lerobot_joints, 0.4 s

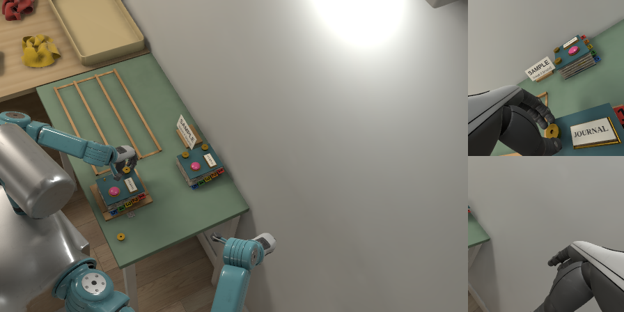R joints 74 83 -51 115 -107 77 -144, 467 -413 334, 0 0 -100, 100 -9 0, 72, tips 15 -12 123, 16 106 124, 6 44 74. L joints 47 39 -66 117 17 -87 76, 467 165 91, 0 -1 -100, -98 -18 0, 25, tips 15 -27 124, 24 -66 126, 6 -67 125. Torso joints 332. Base. Camera -103 -664 1665, 47 33 -82, 70 -70 12
{"right_j1.pos": 74.2, "right_j2.pos": 82.6, "right_j3.pos": -50.9, "right_j4.pos": 115.0, "right_j5.pos": -106.9, "right_j6.pos": 76.7, "right_j7.pos": -143.5, "right_grip.pos": 75, "right_thumb_x.pos": 15.1, "right_thumb_y.pos": -12.3, "right_thumb_z.pos": 123.0, "right_index_x.pos": 15.5, "right_index_y.pos": 105.5, "right_index_z.pos": 123.8, "right_middle_x.pos": 6.1, "right_middle_y.pos": 43.6, "right_middle_z.pos": 74.2, "left_j1.pos": 47.1, "left_j2.pos": 39.3, "left_j3.pos": -65.6, "left_j4.pos": 116.7, "left_j5.pos": 17.4, "left_j6.pos": -87.2, "left_j7.pos": 76.2, "left_grip.pos": 26, "left_thumb_x.pos": 14.8, "left_thumb_y.pos": -27.0, "left_thumb_z.pos": 124.5, "left_index_x.pos": 24.0, "left_index_y.pos": -66.5, "left_index_z.pos": 125.7, "left_middle_x.pos": 6.4, "left_middle_y.pos": -66.8, "left_middle_z.pos": 125.3, "t1.pos": 332.2, "forward.pos": 0.0, "left.pos": 0.0, "turn_left.pos": 0.0}

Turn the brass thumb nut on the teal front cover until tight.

{"right_j1.pos": 74.3, "right_j2.pos": 82.6, "right_j3.pos": -50.9, "right_j4.pos": 115.0, "right_j5.pos": -106.9, "right_j6.pos": 76.7, "right_j7.pos": -143.6, "right_grip.pos": 74, "right_thumb_x.pos": 15.0, "right_thumb_y.pos": -12.0, "right_thumb_z.pos": 123.1, "right_index_x.pos": 15.7, "right_index_y.pos": 105.6, "right_index_z.pos": 124.2, "right_middle_x.pos": 6.2, "right_middle_y.pos": 43.6, "right_middle_z.pos": 74.1, "left_j1.pos": 47.9, "left_j2.pos": 33.8, "left_j3.pos": -66.9, "left_j4.pos": 113.4, "left_j5.pos": 13.8, "left_j6.pos": -98.0, "left_j7.pos": 87.9, "left_grip.pos": 5, "left_thumb_x.pos": 15.6, "left_thumb_y.pos": -28.1, "left_thumb_z.pos": 124.7, "left_index_x.pos": 24.1, "left_index_y.pos": -56.7, "left_index_z.pos": 125.8, "left_middle_x.pos": 6.4, "left_middle_y.pos": -59.7, "left_middle_z.pos": 125.4, "t1.pos": 331.8, "forward.pos": 0.0, "left.pos": 0.1, "turn_left.pos": 0.0}
